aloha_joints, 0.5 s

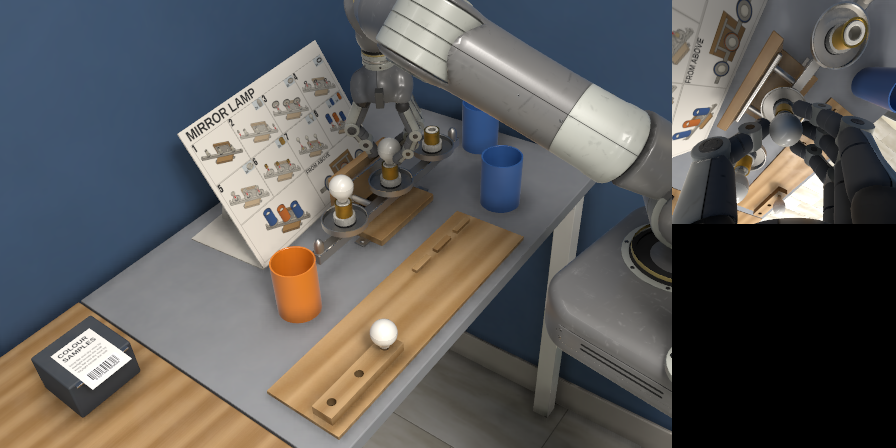R joints -40 56 -66 92 28 82 77, 647 -28 168, -2 -2 -100, -74 -68 3, 38, tips 0 -29 175, 30 19 176, 0 32 179, -30 20 176. Torso joints 814. Base. Camera -240 796 948, 62 -48 -62, -66 -74 -9
[-0.696, 0.974, -1.151, 1.604, 0.495, 1.435, 1.341, 0.25, 0.000, -0.029, 0.175, 0.030, 0.019, 0.176, 0.000, 0.032, 0.179, -0.030, 0.020, 0.176, 0.814, 0.000, 0.000, 0.000]

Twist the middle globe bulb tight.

[-0.731, 1.090, -1.295, 1.598, 0.581, 1.591, 1.846, 0.15, 0.000, -0.013, 0.170, 0.030, 0.020, 0.175, 0.000, 0.016, 0.174, -0.030, 0.021, 0.175, 0.814, 0.000, 0.000, 0.000]
